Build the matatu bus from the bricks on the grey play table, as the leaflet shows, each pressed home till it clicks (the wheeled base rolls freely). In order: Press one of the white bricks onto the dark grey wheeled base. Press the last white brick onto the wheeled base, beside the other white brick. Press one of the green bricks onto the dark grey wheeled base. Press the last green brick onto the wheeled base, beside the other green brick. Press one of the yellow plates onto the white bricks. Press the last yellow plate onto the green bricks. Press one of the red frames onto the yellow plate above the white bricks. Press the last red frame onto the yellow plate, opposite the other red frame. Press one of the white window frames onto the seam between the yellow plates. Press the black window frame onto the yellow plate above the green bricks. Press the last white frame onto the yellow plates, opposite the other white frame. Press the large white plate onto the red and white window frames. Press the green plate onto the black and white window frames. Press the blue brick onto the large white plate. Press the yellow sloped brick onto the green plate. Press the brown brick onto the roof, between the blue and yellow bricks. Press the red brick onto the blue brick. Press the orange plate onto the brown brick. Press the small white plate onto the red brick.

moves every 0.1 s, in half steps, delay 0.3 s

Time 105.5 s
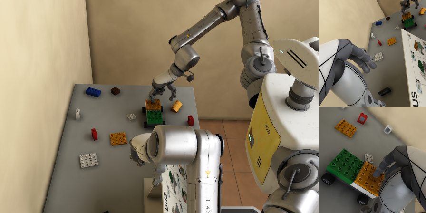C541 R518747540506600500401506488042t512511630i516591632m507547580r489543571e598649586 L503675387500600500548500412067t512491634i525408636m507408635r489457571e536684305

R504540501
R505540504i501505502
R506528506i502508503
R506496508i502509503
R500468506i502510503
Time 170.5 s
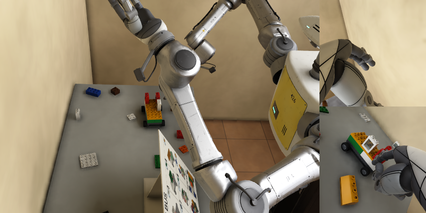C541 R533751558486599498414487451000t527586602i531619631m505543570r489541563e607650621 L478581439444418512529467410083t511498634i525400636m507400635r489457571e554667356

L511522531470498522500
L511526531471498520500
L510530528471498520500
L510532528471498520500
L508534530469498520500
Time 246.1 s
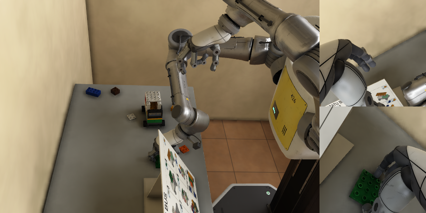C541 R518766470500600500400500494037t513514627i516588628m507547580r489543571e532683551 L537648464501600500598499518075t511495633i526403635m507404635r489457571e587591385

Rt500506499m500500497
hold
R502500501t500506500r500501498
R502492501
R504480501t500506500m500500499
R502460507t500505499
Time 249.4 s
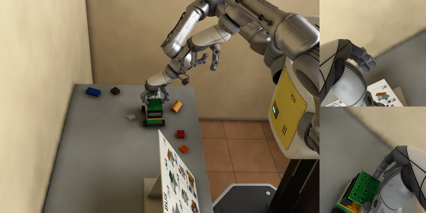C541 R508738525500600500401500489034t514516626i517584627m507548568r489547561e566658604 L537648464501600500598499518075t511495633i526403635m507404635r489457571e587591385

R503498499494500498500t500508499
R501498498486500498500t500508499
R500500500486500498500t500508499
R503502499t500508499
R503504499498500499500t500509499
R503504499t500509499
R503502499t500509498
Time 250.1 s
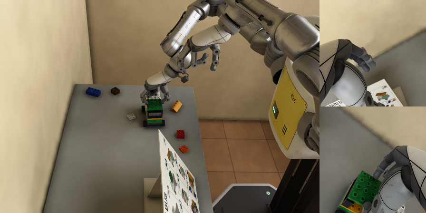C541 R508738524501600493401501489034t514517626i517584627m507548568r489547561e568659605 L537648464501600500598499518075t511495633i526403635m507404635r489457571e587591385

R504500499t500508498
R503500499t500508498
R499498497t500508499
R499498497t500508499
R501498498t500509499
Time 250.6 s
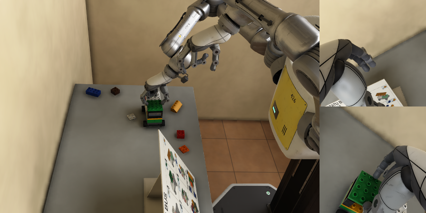C541 R508740524502600492401501489034t514517626i517584627m507548568r489547561e568660606 L537648464501600500598499518075t511495633i526403635m507404635r489457571e587591385

R503502499
R503506499
R503510499e495500496
R503516499
R503520499
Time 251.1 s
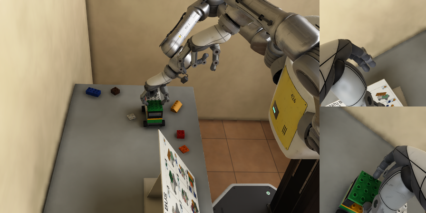C541 R508740524502600492401501489034t514516626i517584627m507548568r489547561e568660606 L537648464501600500598499518075t511495633i526403635m507404635r489457571e587591385

R503522499
R502524501
R502524501
R502514501
R502500501
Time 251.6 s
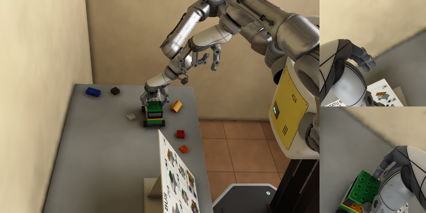C541 R508741524501600492401500489035t514516625i517584626m507548568r489547561e567660605 L537648464500600500598500518075t511495633i526403635m507404635r489457571e587591385

R504494501
Rt501510498i501492498
hold
R503496497
hold
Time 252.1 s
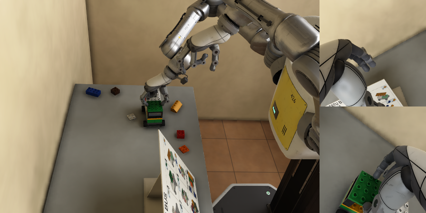C541 R508741525502600492401501489034t514516626i517584627m507548568r489547561e568660605 L536648464501600500598499518075t511495633i526403635m507404635r489457571e587591385

hold
hold
hold
hold
Rt500507499i500493499
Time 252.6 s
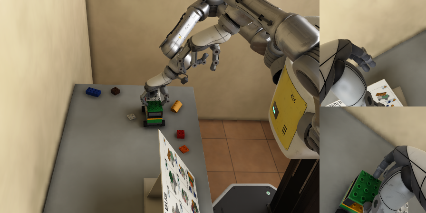C541 R508741524502600492401501489034t514516625i517584626m507548568r489547561e568660605 L537648464501600500598499518075t511495633i526403635m507404635r489457571e587591385

Rt500502500i500498500
Rt500499500i500500501
Rt500499501i500501501
Ri500502501
Rt499498502i500504503m500499503r500499503
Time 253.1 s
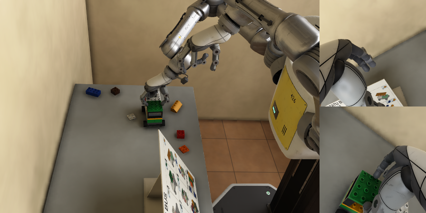C541 R508741524502600492401501489034t514516625i517585626m507548568r489547561e568660605 L537648464501600500598499518075t511495633i526403635m507404635r489457571e587591385

Rt499496504i500505504m500499506r500498506
Rm500500506r500497507
Rm500500507r500498507
Rm500500506
R503496499m500499505r500500503
R503482499t500499500
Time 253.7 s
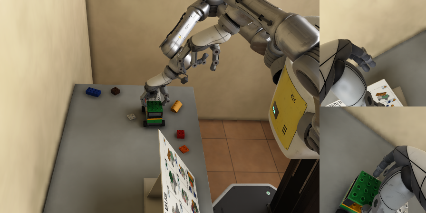C541 R508741524502600492401501489041t513512629i517590631m507547573r489545566e568659605 L537648464501600500598499518075t511495633i526403635m507404635r489457571e587591385

R501468498r500500501
R501464498
R503466499
R503478499
hold
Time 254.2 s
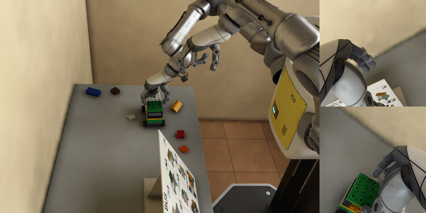C541 R508737525502600492401501489041t512511630i517590631m507547580r489544571e568658606 L537648464501600500598499518075t511495633i526403635m507404635r489457571e587591385

hold
hold
Ri500501501m500500501
Rt499495502i502507503m499501512
Rt498488504i505512504m498511534
Rt497483503i507517503m499541550
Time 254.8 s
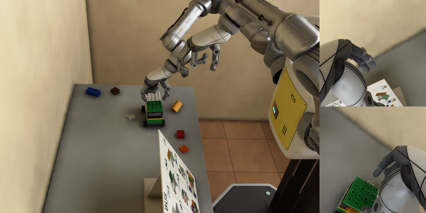C541 R508733525502600492401501489042t512511630i517590631m507547580r489544571e570656606 L537648464501600500598499518075t511495633i526403635m507404635r489457571e587591385

Rt497484501i506514501m500556542
Ri505508499m502548520
Rm502531503
Rm501515500
Ri500504499
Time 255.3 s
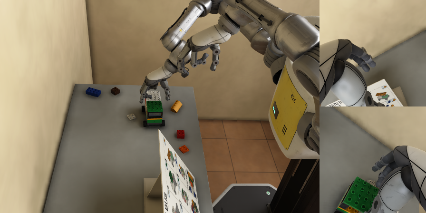C541 R508733525502600492401501489076t510496634i522607636m505569625r489544571e570656606 L537648464501600500598499518075t511495633i526403635m507404635r489457571e587591385

hold
R495498503t501506501i500501499m500494500 L499506502500502500500
R484498510500504500500t501508501i500495500m500490500 L493518508500506500500
R464498522502508501500i500491500m500489500 L483538520501514498500
R443500537503510499500t501505500i500494499m500496500 L473560532501522496500
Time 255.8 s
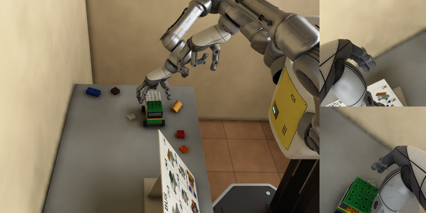C541 R508733525502600492401501489104t509490633i525611635m507613636r489544571e570656606 L537648464501600500598499518075t511495633i526403635m507404635r489457571e587591385

R427502546503512499500t501504500m500496500 L467576540501528496500
R419502550504514501500t501504500i501502499m500497500 L463584545503530497500e439536521
R417500552504516501500i501499500 L462586547503530497500e438540525
R419500552504516501500t500507501i500498500m500498500 L463586545503530497500e434548523
R419508550504514501500t500501500i500500499 L463588545505530497500e434556523
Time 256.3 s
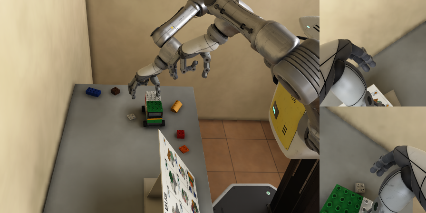C541 R495733532502600493400502496085t510500634i525600636m507602636r489544571e568657605 L531661471503600499600497503075t511495633i526403635m507404635r489457571e577596388

R419516550503514503500t500501500i500501500 L463588545505532497500e434562523
R422526549503516503500t500498500i500500499 L462588547505532497500e436568524
R424532548504516501500t500499500i500499500 L462586547505530497500
R427536546504516501500m500501500 L463586545505530497500
R425538546503516503500 L460586546505530497500
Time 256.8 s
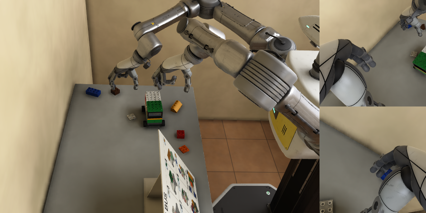C541 R473736547502600496401502510080t511504634i526600635m507599636r489544571e562661601 L520685484507600500596493474075t511495633i526403635m507404635r489457571e561609395

R424540548503514503500 L460588546505530497500
R424540548503514503500 L460588546507532498500
R429538545505514504500 L463586545507530498500e456600528
R436538539505514504500 L464586541507528498500e463600532
R451532529503512503500 L472584535505524497500e470598528
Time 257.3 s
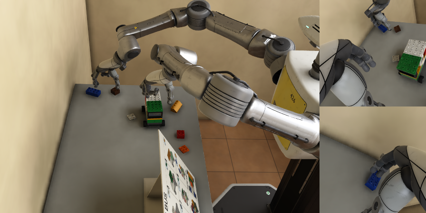C541 R451746560502600497403502524080t511503634i526599635m507600636r489544571e552671592 L510709497511599500585490448075t511495633i526403635m507404635r489457571e545630403

R471526518 L480582523504516499500e476592522
R489514509 L490576513504508501500e485574514
R499502502501502503500 L499570504
R503498497 L503558499
L501540496
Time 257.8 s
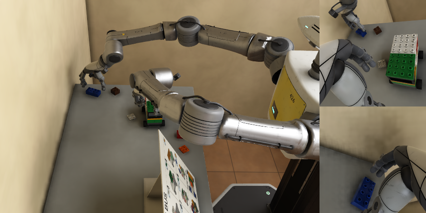C541 R436756570501600499406501534081t511503634i526599635m507600635r489544571e543682578 L501732508515599501570490429075t511495633i526403635m507404635r489457571e536655410

L503522499
L503506499
L503500499
hold
hold
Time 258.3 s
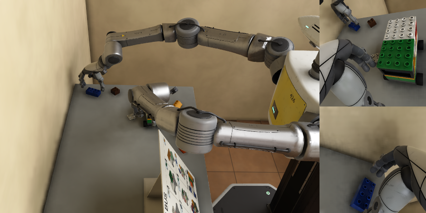C541 R435757571500600500406500535081t511503634i526599635m507600635r489544571e542683577 L500746509514599501569491428075t511495633i526403635m507404635r489457571e535664412

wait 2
R505496497 L501496496
hold
R504494499
R504496499
hold
R505500497i500497500m500498500 L503498497
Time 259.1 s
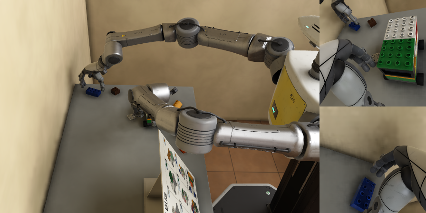C541 R435757571500600500406500535081t511503634i526599635m507600635r489544571e542683577 L500746509514599501569491428075t511495633i526403635m507404635r489457571e535664411

R503510497t501503500i500494500m500495500
R503520499
R504522499t501503500i500494500m500495500
R504516499t501503500i500494500m500495500
R503506497t501504500i500494500m500495500
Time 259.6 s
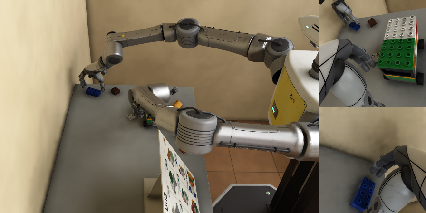C541 R435758571500600500406500535078t511503634i526597635m507598635r489544571e542684577 L500746508514599501569491428075t511495633i526403635m507404635r489457571e535664411

R503500497i500495500m500495500
Rt501504500i500495500m500495500
R505498497t501504500i500495500m500495500 L503498499
Rt500499500i500500501m500495500
Rt500501500i500499500m500499500
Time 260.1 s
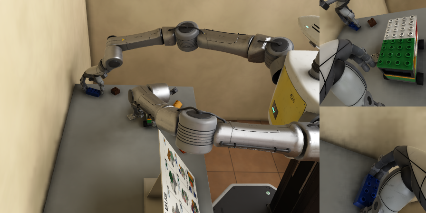C541 R435762571500600500406500535064t512509634i526588635m507590636r489544571e542687576 L500746508514599501569491428075t511495633i526403635m507404635r489457571e535664411

Rt501516499i499493499m500494498r500500499
Rt502531496i499486498m500488497r500500497
Rt503540492i498482497m500483495
Rt503538492i498482497r500500497
Rt503539491i498479496m499480495r500500497
Rt503539491r500500497
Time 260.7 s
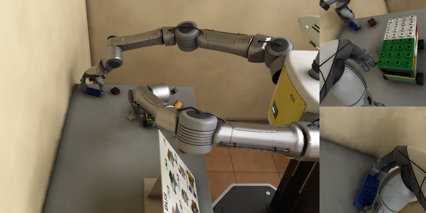C541 R435763571500600500406500535059t512511634i526585635m507586635r489544570e542687576 L500746508514599501569491428075t511495633i526403635m507404635r489457571e535664411

R503494497t503539491r500500497
R503486497t503539491r500501497
R505474497t503539491r500501497
R516458495502498501500t503539491r500501497
R529446488502494501500t503539491
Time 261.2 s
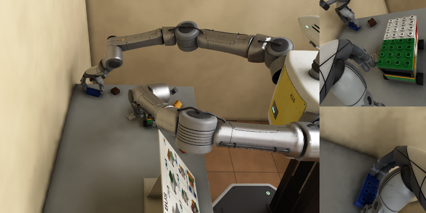C541 R435762571500600500406500535057t512512634i526585635m507586635r489544565e542686576 L500746508514599501569491428075t511495633i526403635m507404635r489457571e535664411

R550442480500490500500t503539491r500501498
R569444473498488499500t503539491
R583450469498486499500t503539491r500502499
R588452467501484498500t503539491
R588452465501482498500t503539491e545456545
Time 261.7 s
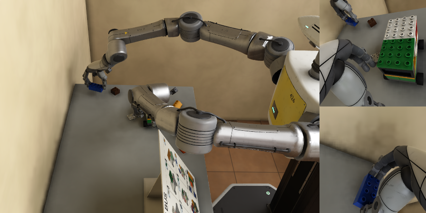C541 R441752569500600501405499531057t512512634i526585635m507586635r489545561e546677585 L500746508514599501569491428075t511495633i526403635m507404635r489457571e535664411

R587452464499482497500t503539491e544456539
R588456467499484496500t503539491
R590458465499484496500t503539491
R591466463499484497500t503539491
R593478464499484497500t503539491
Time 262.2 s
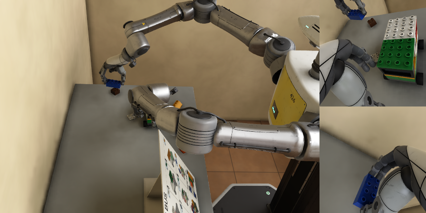C541 R463740560499600501401499517057t512512634i526585635m507586635r489547560e560663600 L500746508514599501569491428075t511495633i526403635m507404635r489457571e535664411

R595488465499484497500t503539491
R595496463499484497500t503539491
R588502465499484497500t503539491
R579504468499486497500t502539491
R557506478501490498500t502539491
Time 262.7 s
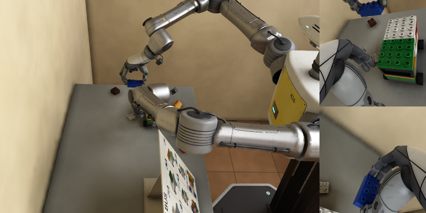C541 R488732551499600500400499502057t512512634i526585635m507586635r489547560e574656609 L500746508514599501569491428075t511495633i526403635m507404635r489457571e535664411

R534506485501494498500t502539491
R515504492t502539491
Rt502539491
R503498499499500497500t502539491
Rt502539491
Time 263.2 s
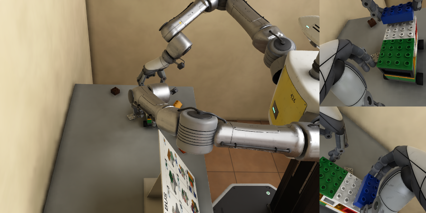C541 R505734545500600500400500492057t512512634i526585635m507586635r489547560e580655613 L500746508514599501569491428075t511495633i526403635m507404635r489457571e535664411

Rt502539491
Rt502539491
Rt502539491
R501498498t502539491
Rt502539491
Rt502539491
R501498496t502539491
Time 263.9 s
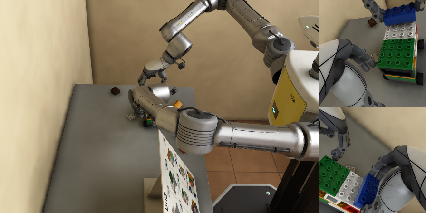C541 R505734545501600500400501491057t512512634i526585635m507586635r489547560e581655613 L500746508514599501569491428075t511495633i526403635m507404635r489457571e535664411

Rt502539491
Rt502539491
R503498499502500501500t502539491 L504504499
R503500497t502539491 L509514499
R501502496t502539491 L511522499
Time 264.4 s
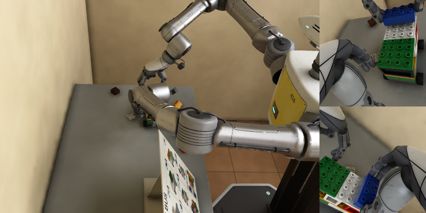C541 R505734544501600499400501491057t512512634i526585635m507586635r489547560e580655613 L500746508514599501569491428075t511495633i526403635m507404635r489457571e535664411

R501504498t502539491 L513524498
R501504498t502539491 L513524498
R503504497t502539491 L513524500
Rt502539491 L509518499
R504502499t502539491
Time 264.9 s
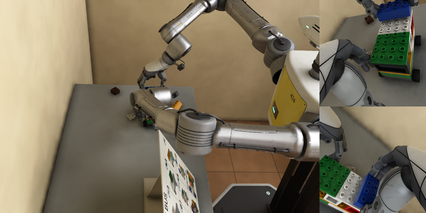C541 R505735544501600500400501491057t512512634i526585635m507586635r489547560e580655613 L502752509514599502569491428075t511495633i526403635m507404635r489457571e535666412

Rt502539491 L504502499
R501500498t502539491 L506506500
Rt502539491 L506510500
Rt502539491 L503512499
R503502499t502539491 L501508498
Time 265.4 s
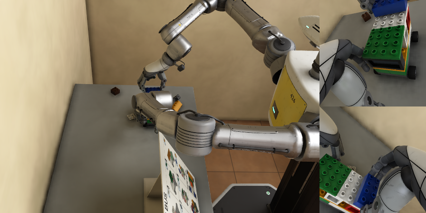C541 R505736544501600500400501491057t512512634i526585635m507586635r489547560e580656613 L504755509514599502569491428075t511495633i526403635m507404635r489457571e534668413

R503506497t501539491 L503508497
R503508497t501539491
Rt501539491e493500496
R503506499t501539491
R503502499t501539491
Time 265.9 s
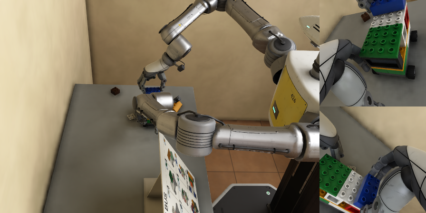C541 R505736544500600500400500491057t512512634i526585635m507585635r489547560e579656612 L504756509513599503569493428075t511495633i526404635m507404635r489457571e534669413

R503500499t501539491 Li499500501
Rt501539491 Li499500501
Rt501539491
Rt501539491
Rt501539491
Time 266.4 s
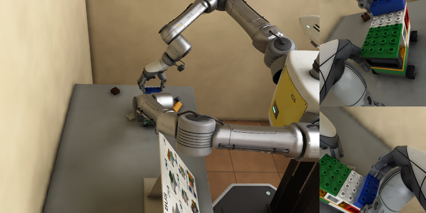C541 R505736545501600500400501491057t512512634i526585635m507585635r489547560e579655612 L504756509513599503569493428075t511495633i526404635m507404635r489457571e534669413

Rt500520498i499490499m500490498
Rt500501500i500499500m500499500
Rt500499500i500501500m500501500
hold
Rt500500499i500501500m500501500 Li499500500
Rt500499500
Rt499496500i500504500m500504500
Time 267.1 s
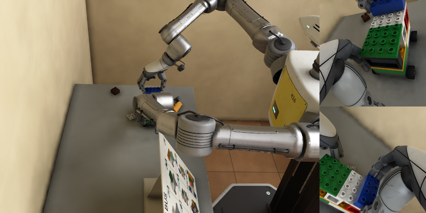C541 R505736544501600500400501491061t512510634i526586635m507587635r489547560e579655612 L504756509513599503569493428075t511495633i526404636m507404635r489457571e534669413

Ri500506500m500506500r500498505 L502508494
Rt500499500
Rt500502500i500502500m500502500r500499506
Rm500499500r500499506
Rt500502500i500499500r500499505 Li498501500
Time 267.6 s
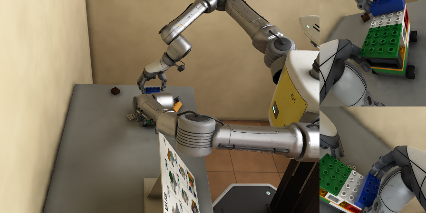C541 R505737544501600500400501491066t511507634i526589635m507590635r489547560e579655612 L504756509513599503569493428075t511495633i526403636m507404635r489457571e534669413

Rr500498504
Rt500501500r500499502
hold
hold
Li499500500
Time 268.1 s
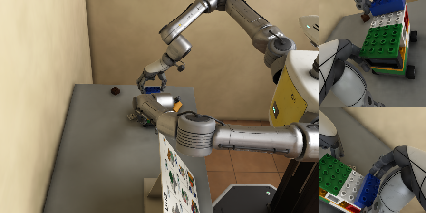C541 R505737544501600500400501491068t512508634i526593635m507593635r489544570e579655612 L504756509513599503569493428075t511495633i525404635m507404635r489457571e534669413

R501490498 L499502496
R501474498 L495492496
R513468498 L494490498i500499500
R534474500501500496500 L503496499
R546482502500500492500 L506504500i501499500
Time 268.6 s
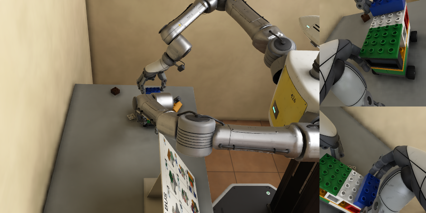C541 R505736544501600500400501491067t512509634i526592635m507592635r489543571e579655612 L504756509513599503569493428074t511495633i525405635m507404635r489457571e534669413

R547490502501500490500 L504510499
R535502502 L503510499
R517518499501500496500
R505528497 Li500502500
R503536499
